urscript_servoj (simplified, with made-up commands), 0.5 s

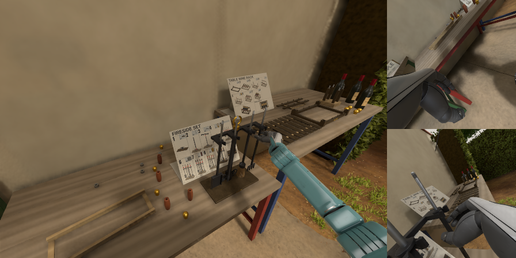R joints 38 38 -13 72 -13 -30 131, 708 -501 918, 93 21 -31, 24 -97 5, 25, tips 15 27 125, 21 66 125, 4 67 125. L joints -55 14 26 102 90 -23 -71, 95 419 611, 0 0 -100, -100 0 0, 49, tips 15 -15 124, 21 -79 126, 4 -79 125. Torso joints 257. Base. Head -15 31. Camera 175 -24 1335, 83 -23 -51, -26 -96 0
right: servoj([0.6614, 0.6572, -0.2329, 1.2524, -0.2278, -0.5288, 2.2808])
right: rq_move(190)
right: set_thumb([0.015, 0.027, 0.125])
right: set_index([0.021, 0.066, 0.125])
right: set_middle([0.004, 0.067, 0.125])
left: servoj([-0.9555, 0.2387, 0.4506, 1.7818, 1.5736, -0.3942, -1.2433])
left: rq_move(124)
left: set_thumb([0.015, -0.015, 0.124])
left: set_index([0.021, -0.079, 0.126])
left: set_middle([0.004, -0.079, 0.125])
set_torso([0.257])
set_base([0.000, 0.000, 0.0000])
set_head([-0.2671, 0.5373])

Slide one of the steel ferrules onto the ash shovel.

right: servoj([0.5211, 0.9402, -0.2174, 1.5890, 0.0923, -0.8249, 2.2134])
right: rq_move(149)
right: set_thumb([0.015, 0.019, 0.125])
right: set_index([0.021, 0.074, 0.125])
right: set_middle([0.004, 0.074, 0.125])
left: servoj([-0.9549, 0.2395, 0.4503, 1.7812, 1.5728, -0.3943, -1.2419])
left: set_thumb([0.015, -0.014, 0.124])
set_base([0.000, 0.000, -0.0002])
set_head([-0.2661, 0.5378])
